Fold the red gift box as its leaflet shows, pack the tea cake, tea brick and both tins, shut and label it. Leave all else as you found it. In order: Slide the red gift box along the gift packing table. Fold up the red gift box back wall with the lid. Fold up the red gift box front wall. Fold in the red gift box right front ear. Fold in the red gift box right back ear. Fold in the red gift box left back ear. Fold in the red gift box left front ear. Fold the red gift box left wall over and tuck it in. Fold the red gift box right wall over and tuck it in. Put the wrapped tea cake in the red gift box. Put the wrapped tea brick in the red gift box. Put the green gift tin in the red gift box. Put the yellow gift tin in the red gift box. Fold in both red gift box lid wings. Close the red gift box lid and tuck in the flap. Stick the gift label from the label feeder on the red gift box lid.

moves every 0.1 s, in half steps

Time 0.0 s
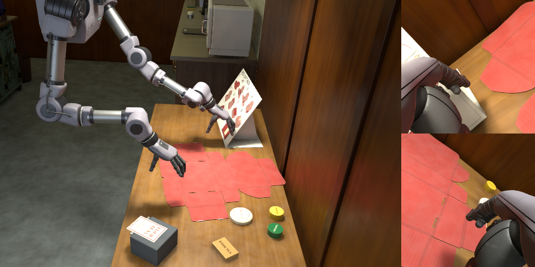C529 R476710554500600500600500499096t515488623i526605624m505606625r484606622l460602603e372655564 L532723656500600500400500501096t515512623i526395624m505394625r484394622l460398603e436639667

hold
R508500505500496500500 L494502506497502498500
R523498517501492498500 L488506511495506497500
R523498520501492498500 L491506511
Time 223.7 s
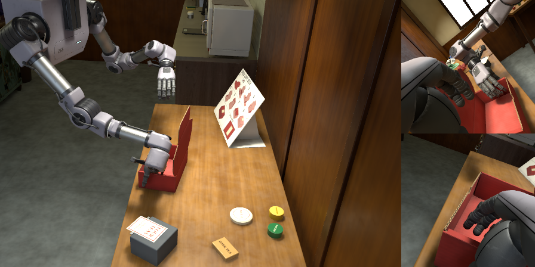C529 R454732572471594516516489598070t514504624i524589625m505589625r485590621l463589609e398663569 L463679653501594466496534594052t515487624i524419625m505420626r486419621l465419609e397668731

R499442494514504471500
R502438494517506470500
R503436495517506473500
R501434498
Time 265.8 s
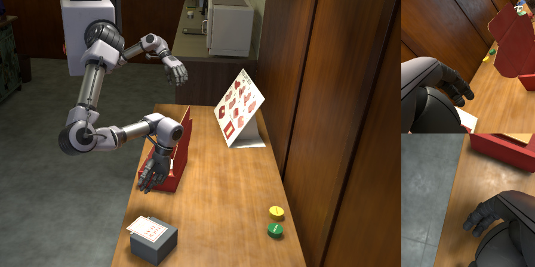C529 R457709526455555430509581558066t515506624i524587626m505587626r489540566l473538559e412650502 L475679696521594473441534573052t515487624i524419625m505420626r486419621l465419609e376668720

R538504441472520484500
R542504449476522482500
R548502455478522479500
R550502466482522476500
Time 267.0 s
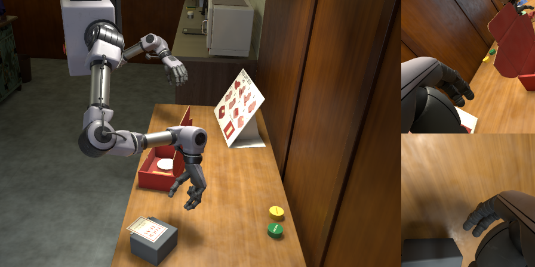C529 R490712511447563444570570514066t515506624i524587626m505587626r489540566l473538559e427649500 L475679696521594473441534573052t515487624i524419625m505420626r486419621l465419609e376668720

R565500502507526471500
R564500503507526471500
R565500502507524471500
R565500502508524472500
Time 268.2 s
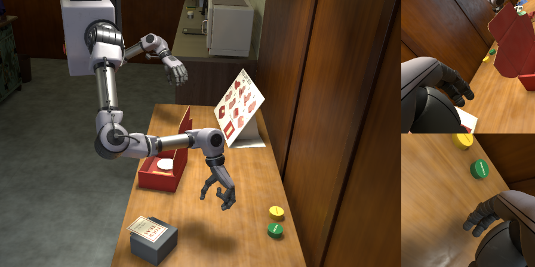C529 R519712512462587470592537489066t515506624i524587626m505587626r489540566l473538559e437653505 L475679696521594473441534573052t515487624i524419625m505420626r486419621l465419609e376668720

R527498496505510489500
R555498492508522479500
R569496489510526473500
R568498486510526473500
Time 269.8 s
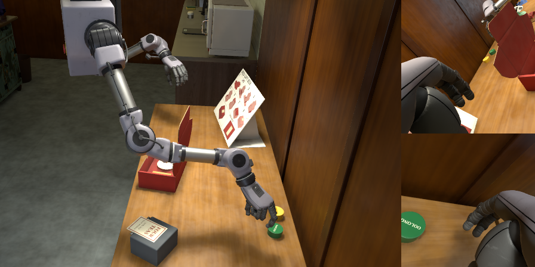C529 R557718499499600500581501441065t515506624i524587626m505587626r489540566l473538559e456660522 L475679696521594473441534573052t515487624i524419625m505420626r486419621l465419609e376668720

B501500501
B506494511
B513485526
B519478538
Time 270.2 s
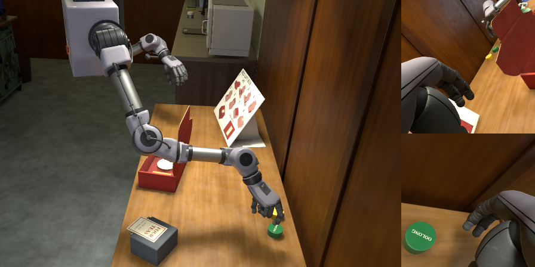C529 R567718505499600500583501445065t515506624i524587626m505587626r489540566l473538559e462661522 L475679697523594474437534570052t515487624i524419625m505420626r486419621l465419609e376668718

B519479535
B511488520
hold
hold
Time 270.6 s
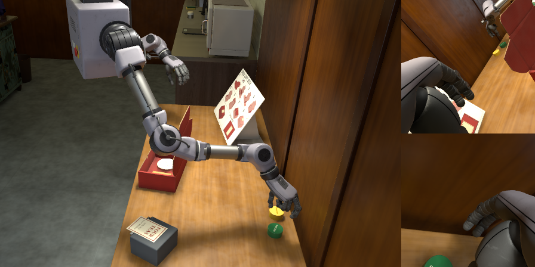C529 R579718511499600500586501449065t515506624i524587626m505587626r489540566l473538559e476661523 L476679698524594476434534567052t515487624i524419625m505420626r486419621l465419609e376668712

hold
hold
hold
hold
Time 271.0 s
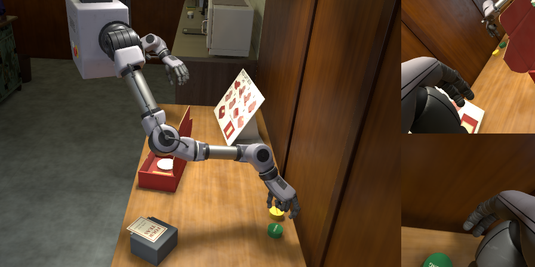C529 R578718511499600500586500449065t515506624i524587626m505587626r489540566l473538559e475661523 L476679698524594476434534567052t515487624i524419625m505420626r486419621l465419609e376668712

hold
hold
R498522499t500497500i500503500m500503500
R497548501t500494500i501506500m500507500
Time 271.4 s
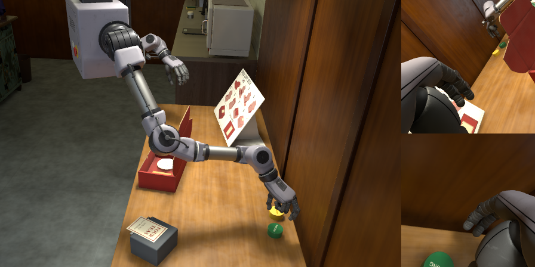C529 R578719511499600500586500449067t515506624i524587626m505587626r489540566l473538559e475661524 L476679698524594476434534567052t515487624i524419625m505420626r486419621l465419609e376668712

R496574500t500494500i501506500
R497584501
R498578499
R500562500499500497500
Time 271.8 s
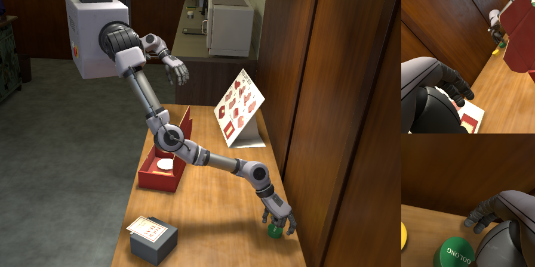C529 R578737511499600500586501449078t515500624i525593626m505594626r489540566l473538559e479664533 L476679698524594476434534567052t515487624i524419625m505420626r486419621l465419609e376668712

R500538500
R500522500
R500510500
hold
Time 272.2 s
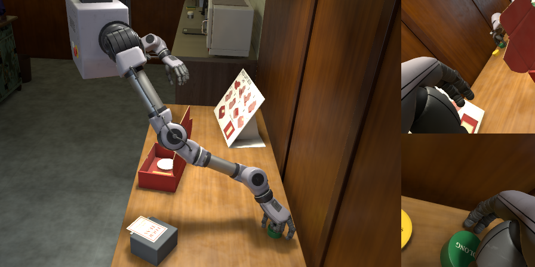C529 R578741511500600500586500449078t515500624i525593626m505594626r489540566l473538559e481664537 L476679698524594476434534567052t515487624i524419625m505420626r486419621l465419609e376668712

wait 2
Rt500504500i500497500m500497500
Rt500505500i500496500m500495500
Rt500505500i500496500
Rt500505500i500496500m500495500
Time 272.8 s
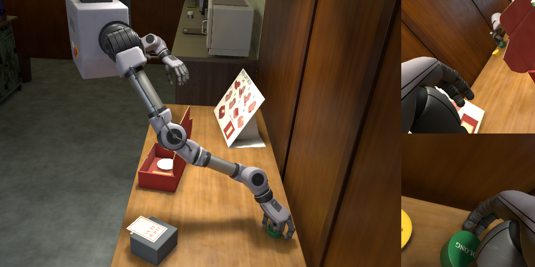C529 R578741511500600500586500449069t515505624i524589626m505589626r489540566l473538559e481664537 L476679698524594476434534567052t515487624i524419625m505420626r486419621l465419609e376668712

Rt500505500i500496500m500495500
Rt500505500i500496500m500495500
Rt500504500i500496500m500495500
Rt500504500i500496500m500495500
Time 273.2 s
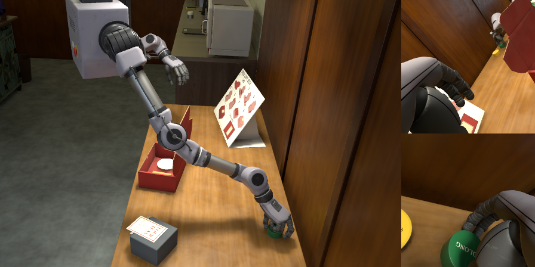C529 R578741511500600500586500449058t515510624i524584626m505583626r489540566l473538559e481664537 L476679698524594476434534567052t515487624i524419625m505420626r486419621l465419609e376668712

Rt500504500i500496500m500495500
Rt500504500i500495500m500495500
Rt500504500i500495500m500494500
Rt500499500i500495500m500499500
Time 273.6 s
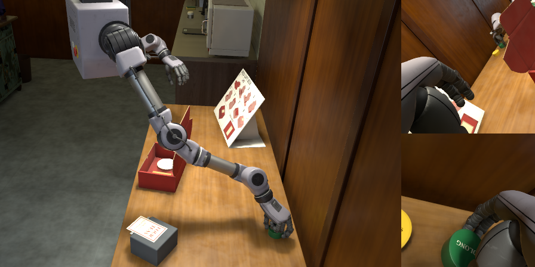C529 R578741511500600500586500449051t515513624i523579626m505578626r489540566l473538559e481664537 L476679698524594476434534567052t515487624i524419625m505420626r486419621l465419609e376668712

Ri500495500
Rt500502500i500499500m500498499
Rt500510499i500498499m500495498r500500499l500500499
Rt501516498i500496499m500492498r500500497l500500497
Rt501516498i500494499
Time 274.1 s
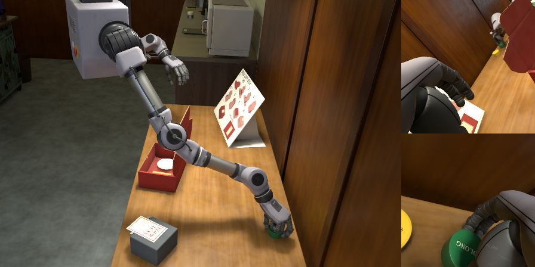C529 R578741511500600500586500449049t515513624i523577625m505577625r489540565l473538558e481664537 L476679698524594476434534567052t515487624i524419625m505420626r486419621l465419609e376668712

Ri499493499m500492498r500500497
Rt501515498m500491498r500500497l500500498
Rl500500498
Rr500500497l500500498
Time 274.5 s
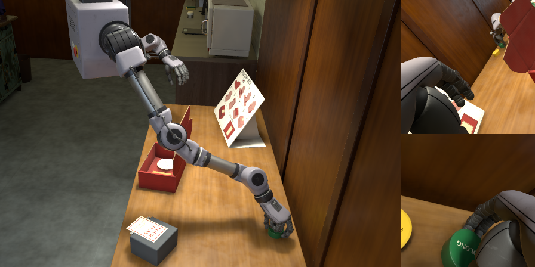C529 R578741511500600500586500449048t515514624i523577625m505577625r489540561l473538556e481664537 L476679698524594476434534567052t515487624i524419625m505420626r486419621l465419609e376668712

Rl500501498
Rr500501497l500501498
hold
Rr500501498l500501498
hold
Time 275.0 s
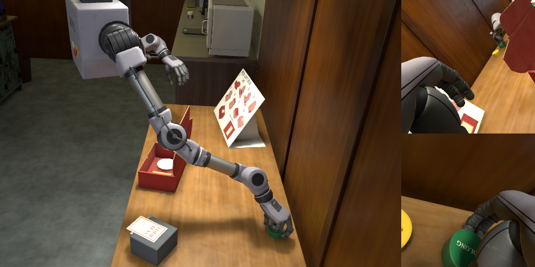C529 R578741511500600500586500449048t515514624i523577625m505577625r488541557l473539553e481664537 L476679698524594476434534567052t515487624i524419625m505420626r486419621l465419609e376668712

R500496500
R500488500r500501499l500501499
R501470498
R499448497
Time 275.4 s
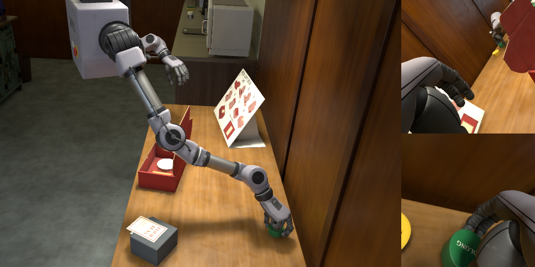C529 R578739511500600500586500449048t515514624i523577625m505577625r488542556l472540551e479664535 L476679698524594476434534567052t515487624i524419625m505420626r486419621l465419609e376668712

R486452489494494501500
R463482472485484505500
R443506459477476509500
R436510452475472510500
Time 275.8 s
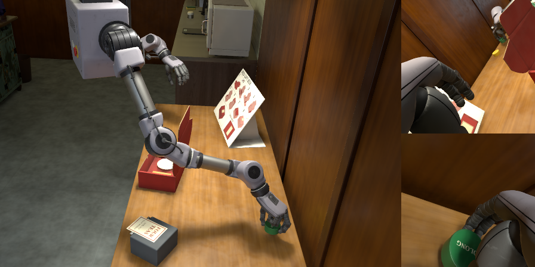C529 R571733505498599490591498458048t515514624i523577625m505577625r488542556l472540551e471664525 L476679698524594476434534567052t515487624i524419625m505420626r486419621l465419609e376668712

R435504454475472513500
R435500454479474515500
R434496458479476518500
R432492461477476521500
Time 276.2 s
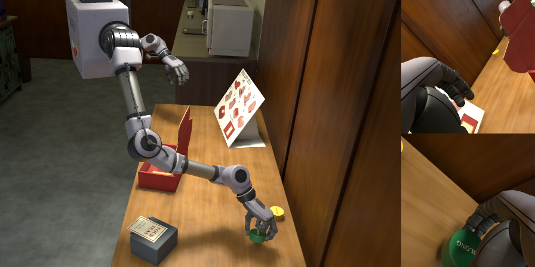C529 R557733495491596472597502477048t515514624i523577625m505577625r488542556l472540551e459661513 L476679698524594475434534567052t515487624i524419625m505420626r486419621l465419609e376668712

R432488469480478523500
R431486475482478524500
R431484482484478528500
R429486488485480531500
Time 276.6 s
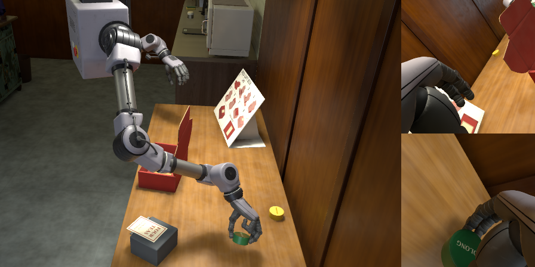C529 R541730489481588456598517492048t515514624i523577625m505577625r488542556l472540551e451652502 L476679698524594475434534567052t515487624i524419625m505420626r486419621l465419609e376668712

R433486497488482530500
R429488507491482532500
R428488513495482535500
R426490519496482536500
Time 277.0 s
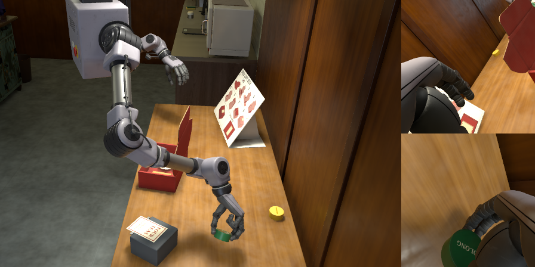C529 R526727489469578446592539504048t515514624i523577625m505577625r488542556l472540551e448643494 L476679698524594476434534567052t515487624i524419625m505420626r486419621l465419609e376668712

R427490525497484534500
R425492533500484533500
R422492536503484535500
R420492539505484537500
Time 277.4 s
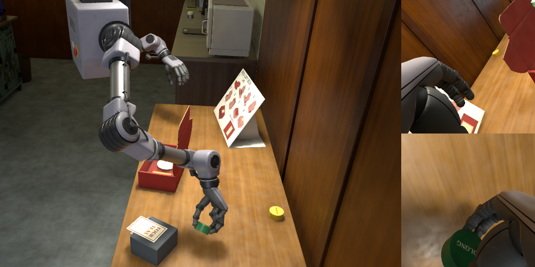C529 R509725495458569441578560515048t515514624i523577625m505577625r488542556l472540551e446636490 L476679698524594476434534567052t515487624i524419625m505420626r486419621l465419609e376668712

R420492544508484536500
R419492548511484535500
R418490550513484532500
R418490554516484531500
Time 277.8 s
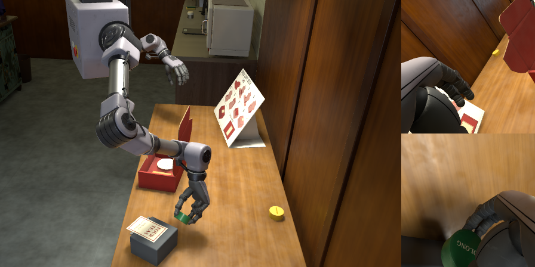C529 R491723505450561439559576528048t515514624i523577625m505577625r488542556l472540551e445631488 L476679698524594476434534567052t515487624i524419625m505420626r486419621l465419609e376668712

R417488556517486532500
R419488560518486531500
R418486562522486528500
R421486564526488526500
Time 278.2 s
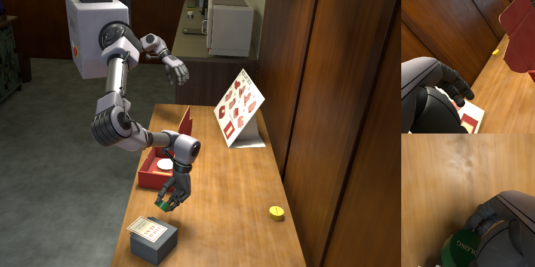C529 R473720517444558441537582544048t515514624i523577625m505577625r488542556l472540551e442630487 L476679698524594476434534567052t515487624i524419625m505420626r486419621l465419609e376668712

R423484565529490526500
R425484569531490522500
R428486572533492519500
R434486574535494515500
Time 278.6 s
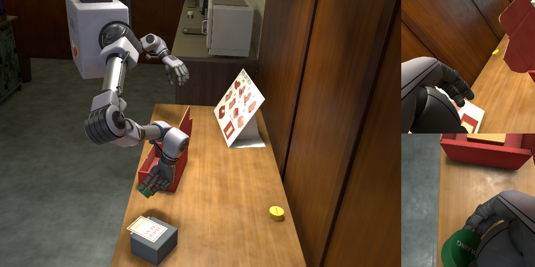C529 R457716531439560448519574564048t515514624i523577625m505577625r488542556l472540551e437629486 L476679698524594476434534567052t515487624i524419625m505420626r486419621l465419609e376668712

R453490558529498511500
R478494531
hold
hold
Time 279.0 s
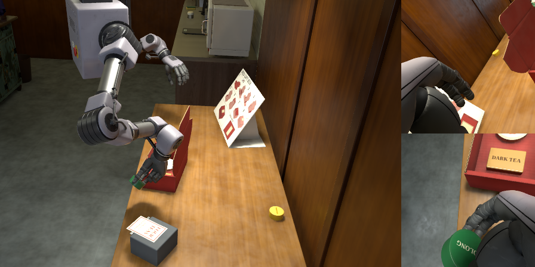C529 R450715539437563455515567573048t515514624i523577625m505577625r488542556l472540551e433630487 L476679698524594476434534567052t515487624i524419625m505420626r486419621l465419609e376668712

hold
hold
R482496531516500501500
R464490565531502503500
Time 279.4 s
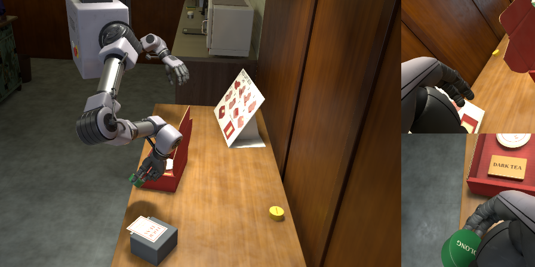C529 R448715544437566460515561578048t515514624i523577625m505577625r488542556l472540551e432631487 L477679698524594476434534567052t515487624i524419625m505420626r486419621l465419609e376668712

R459488578538504500500
R469490578537508498500
R483490572537510495500
R491492570534514491500
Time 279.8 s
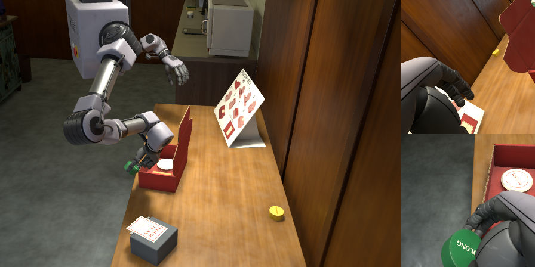C529 R442713561437576483521538590048t515514624i523577625m505577625r488542556l472540551e422634490 L476679698524594476434534567052t515487624i524419625m505420626r486419621l465419609e376668712

R498494565532516487500
R505496563531518484500
R516498557528520482500
R523498550526522481500
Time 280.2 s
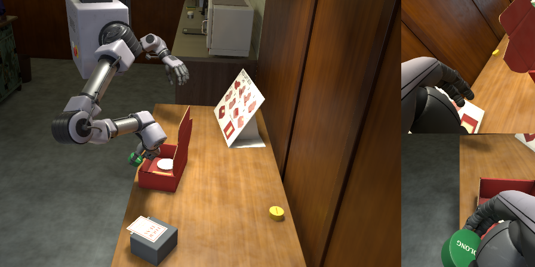C529 R444712573444583505534517592048t515514624i523577625m505577625r488542556l472540551e412636494 L476679698524594476434534567052t515487624i524419625m505420626r486419621l465419609e376668712

R528500546525524480500
R532500539520526480500
R535500534517526477500
R538502529515526476500
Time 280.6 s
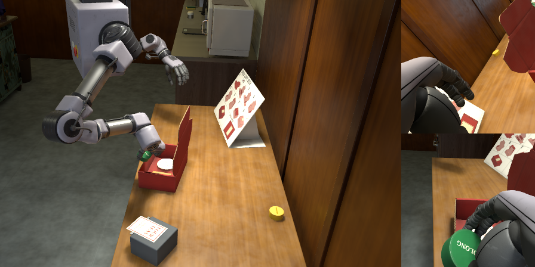C529 R452712584462588529553495585048t515514624i523577625m505577625r488542556l472540551e403639500 L476679698524594476434534567052t515487624i524419625m505420626r486419621l465419609e376668712

R541502521515528476500
R542502515512528477500
R532502506507520481500
R521502504504514486500t502515498r500501500
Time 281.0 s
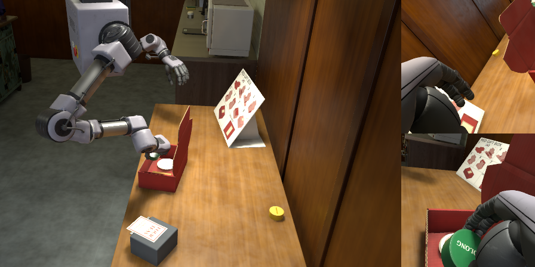C529 R461713587482589541565479573048t515514624i523577625m505577625r488542556l472540551e396641505 L476679698524594476434534567052t515487624i524419625m505420626r486419621l465419609e376668712

R511500502
R504498500501502498500
hold
R498500499
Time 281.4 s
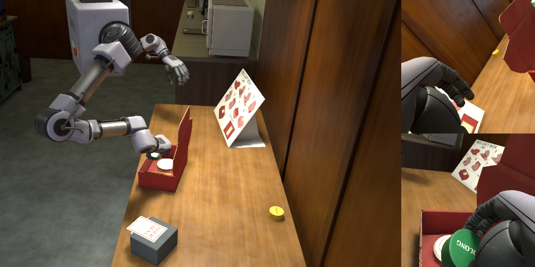C529 R462713587484589542566478572048t516514624i523577625m505577625r488543556l472540551e395641506 L476679698524594476434534567052t515487624i524419625m505420626r486419621l465419609e376668712

hold
hold
B499501501
B495509511
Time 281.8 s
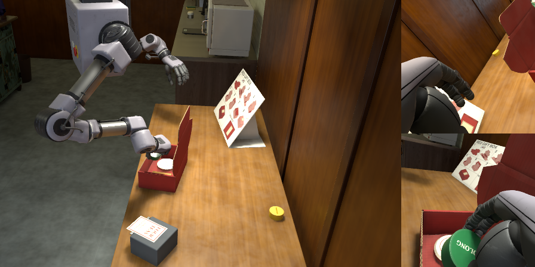C529 R461713587484589542566478572048t516514624i523577625m505577625r488543556l472540551e395641506 L476679698524594476434534567052t515487624i524419625m505420626r486419621l465419609e376668712

B488522527
B481533542
B477538549
B479535544
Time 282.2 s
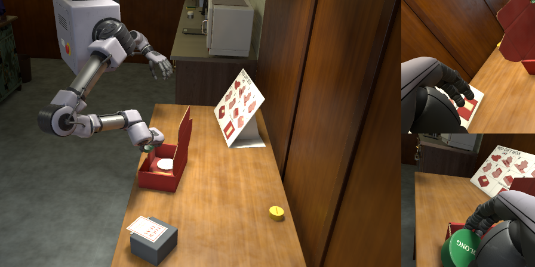C529 R451713603479589540556478580048t516514624i523577625m505577625r488543556l472540551e395641513 L452679715527594479426534558052t515487624i524419625m505420626r486419621l465419609e354668716

B486524530
hold
hold
hold
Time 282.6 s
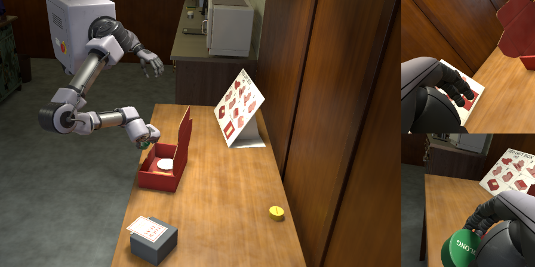C529 R448713607478589539554478581048t516514624i523577625m505577625r488543556l472540551e394641517 L445679719528594480424534556052t515487624i524419625m505420626r486419621l465419609e343668718

hold
hold
hold
hold
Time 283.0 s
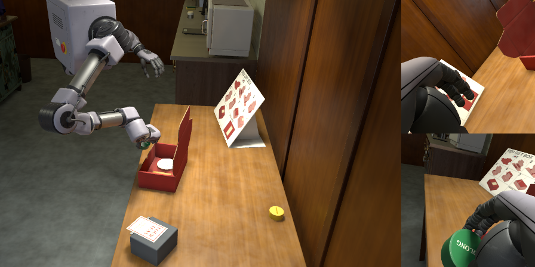C529 R447713607478589539554478581048t516514624i523577625m505577625r488543556l472540551e394641517 L445679719527594480424534556052t515487624i524419625m505420626r486419621l465419609e343668717

hold
R508502503495502497500
R520504506490504494500
R535506508480506490500t500515498m500492499
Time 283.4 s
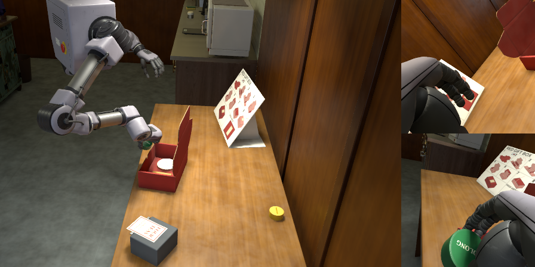C529 R450714608481592535555480582048t516514624i523577625m505577625r488543556l472540551e391643520 L445679719527594480424534556052t515487624i524419625m505420626r486419621l465419609e343668718

R547508509474510486500
R554506508472512484500
R557504508469512485500
R561502505468512487500
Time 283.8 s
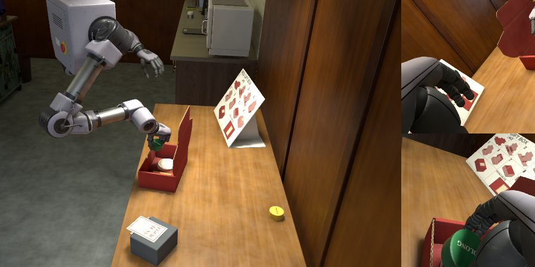C529 R462715609493599516560491580048t515514624i523577625m505577626r488543556l472540551e383656539 L445679719527594480424534556052t515487624i524419625m505420626r486419621l465419609e343668718

R556500505470512488500
R546498503475510491500
R531498501483506494500
R514498500
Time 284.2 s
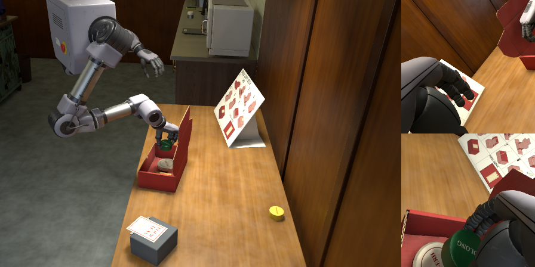C529 R471715609500600501564500577048t515514624i523577625m505577626r488543556l472540551e383665556 L445679719527594480424534556052t515487624i524419625m505420626r486419621l465419609e343668717

R506500499497502498500
hold
hold
R498524499
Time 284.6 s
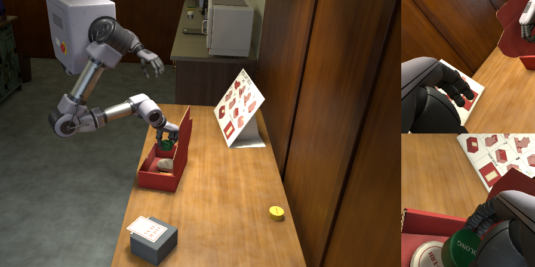C529 R471715609500600500565500576048t515514624i523577625m505577626r488543556l472540551e383666558 L445679719527594480424534556052t515487624i524419625m505420626r486419621l465419609e343668718

R498548499
R497568501
R499576502
R500568500
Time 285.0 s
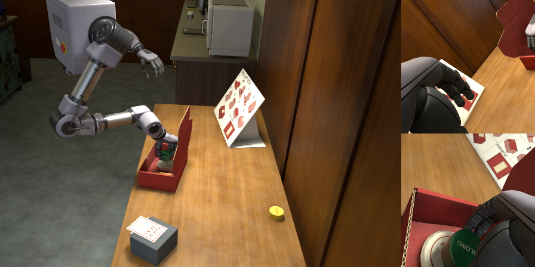C529 R471730609500600500565500576048t515514624i523577625m505577626r488543556l472540551e384666558 L445679719527594480424534556052t515487624i524419625m505420626r486419621l465419609e343668718

R500550500
R500530500
R500518500
hold
